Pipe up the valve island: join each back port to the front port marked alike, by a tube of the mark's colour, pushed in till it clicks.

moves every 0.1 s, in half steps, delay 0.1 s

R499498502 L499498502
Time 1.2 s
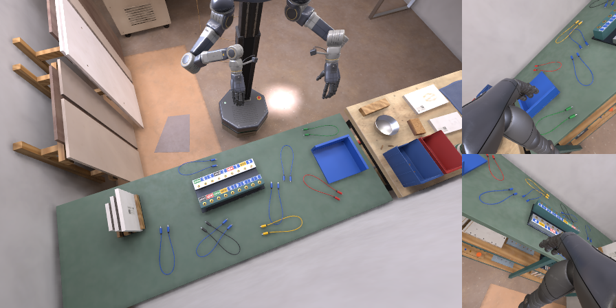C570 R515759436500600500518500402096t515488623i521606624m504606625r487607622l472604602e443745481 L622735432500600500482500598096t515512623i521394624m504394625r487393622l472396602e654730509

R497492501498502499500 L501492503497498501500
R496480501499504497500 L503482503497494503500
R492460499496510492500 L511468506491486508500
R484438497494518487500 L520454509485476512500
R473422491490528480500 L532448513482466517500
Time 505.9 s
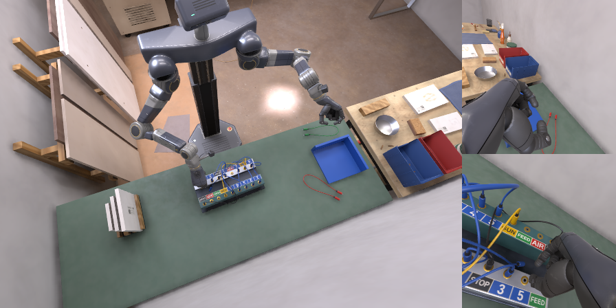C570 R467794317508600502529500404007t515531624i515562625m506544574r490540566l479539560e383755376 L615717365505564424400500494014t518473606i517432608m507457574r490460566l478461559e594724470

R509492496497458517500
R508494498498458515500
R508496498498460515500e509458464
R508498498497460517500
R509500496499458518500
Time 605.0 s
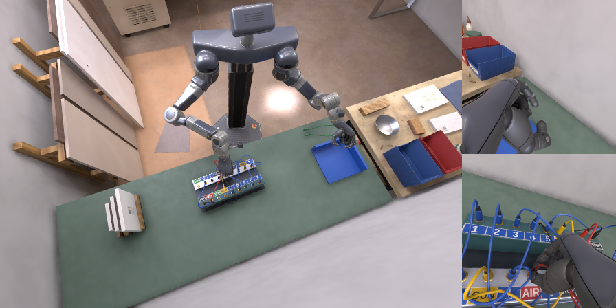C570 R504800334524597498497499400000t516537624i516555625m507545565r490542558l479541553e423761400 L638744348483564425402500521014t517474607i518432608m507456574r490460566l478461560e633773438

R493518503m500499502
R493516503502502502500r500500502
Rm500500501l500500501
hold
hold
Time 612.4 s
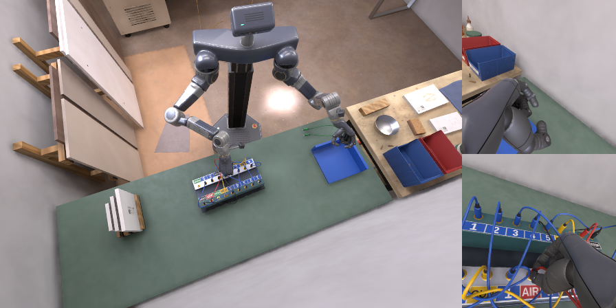C570 R504800334523597499496500400000t515537624i516554625m506545564r490542557l478542551e424760399 L637743348483564425402500522014t517474607i518432608m507456574r490460566l478461560e633773438

Rr500501499
hold
Ri502489496
R498528502t501513496i502490496
R495532503t500512497i501491497
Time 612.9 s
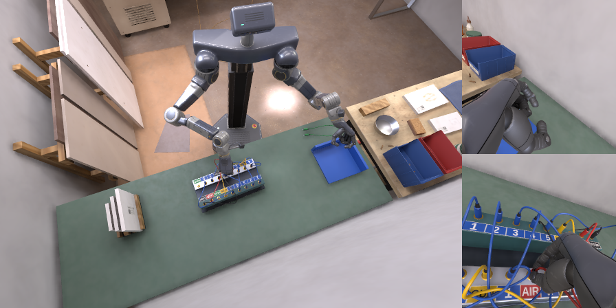C570 R504800334524597499496500400000t516537624i517554625m506545563r490543556l478542551e423761399 L637743348483564425402500522014t517474607i518432608m507456574r490460566l478461560e633773438

R495538503t500509498i500494498
R493544503m500499501r500500501
R492544500t500510497m500499502r500500502l501499501
Rl501499502
R494532501e503500497
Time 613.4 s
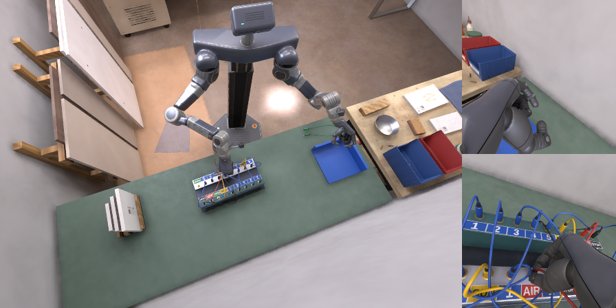C570 R504801334524597498496498400000t516534625i517552624m506544565r490542558l479541552e423762400 L637743349483564425402500522014t517474607i518432608m507456574r490460566l478461560e633773438

R496520499m500500501e504494493
R498510500m500500501r500499501e506496493
R498502500m500500502e506494493
R498500500l500500501
Rt500511497i501494498
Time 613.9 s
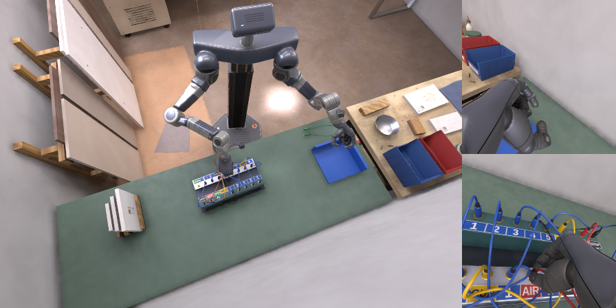C570 R504800334523597500496501400000t515535625i516553625m506544566r490542559l479541553e423760399 L637744348483564425402500522014t517474607i518432608m507456574r490460566l478461560e633773437

Rt500512496i501492497m500500499r500501499l500500499
Rt500510497i501494498m500500498r500501498
R498504502500498500500t500508498i501496499
R498504502500492500500t500507498r500499500
R498504500500484500500i500496499m500500501r500499501l500500501
R498504500500476500500t500506499i500497499m500500502r500499502l501500502
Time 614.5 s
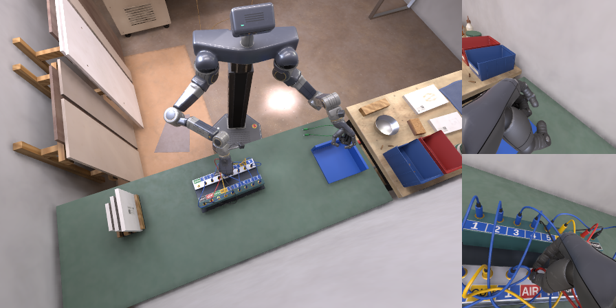C570 R504800334523597501500501400000t515536625i517555626m506544565r490542558l478541553e423759399 L637744348483564425402500522014t517474607i518432608m507456574r490460566l478461560e633773438

R496504499502468500500t500505499m500499503r500500503
R496504499502466500500m500499503l501499502
R498504500500466500500i500497499m500500503r500500503l500499502e491490502
R498504500500464500500t499504499r500499502l500499502
R496504499500464500500m500500502r500499502
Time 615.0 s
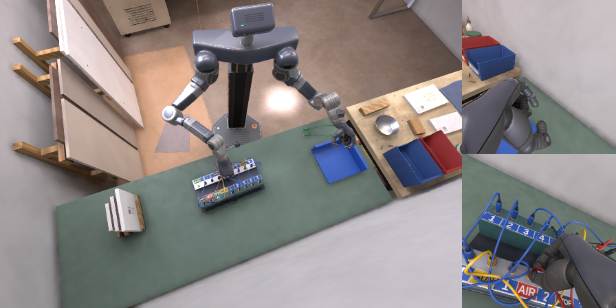C570 R504800334522597507526501404000t516536625i516555626m506543569r490541561l479540555e421758400 L637744348483564425402500522014t517474607i518432608m507456574r490460566l478461560e633773437

R496504499500464500500i500498500l500500501
R498504500500464500500m500500502l500500501
R498504500500464500500r500500501
R498504500500466500500i500497499e510500492
R500504500500472500500t499504499
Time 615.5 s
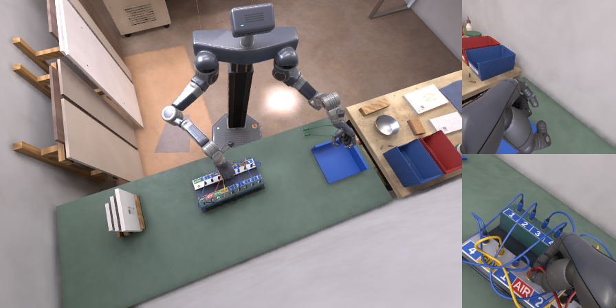C570 R504800334518597514557501418000t516537625i516556626m506544572r490540563l478539557e421758400 L637744348483564425402500522014t517474607i518432608m507456574r490460566l478461560e633773437

R500504502500480500500
R498504502500488500500l501500501
R498504502
hold
hold
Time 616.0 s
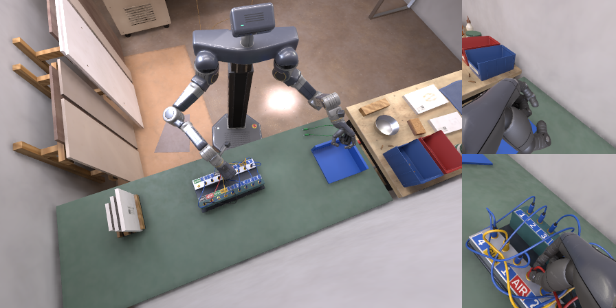C570 R504800333516597516569500428000t516537625i516556626m506544572r490540564l479539558e423758399 L637744348483564425402500522014t517474607i518432608m507456574r490460566l478461560e633773438

Rt499503499i500498499r500500501
Rt499498499i500502499m500500501l500500501
Rt499494499i499507499m500500502r500500502
Rt499492500i499508500l500500501
Rt499492500i499509500l500500501
Rt500496500i500504500l500500501
Rt500499500l500500501
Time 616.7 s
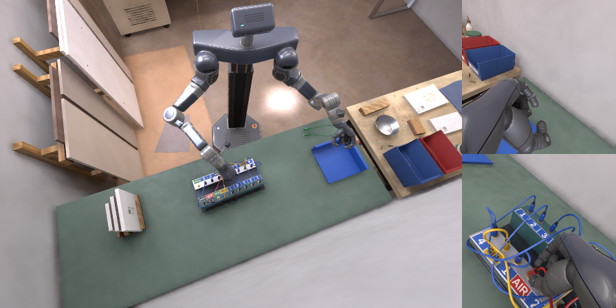C570 R504800334516597516569501428009t515530625i515563625m506544574r490540566l479539559e423758399 L637744348483564425402500522014t517474607i518432608m507456574r490460566l478461560e633773438

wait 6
Rl501500500
hold
hold
R498500502498500502500
R496498501497500503500
R496498501495500505500
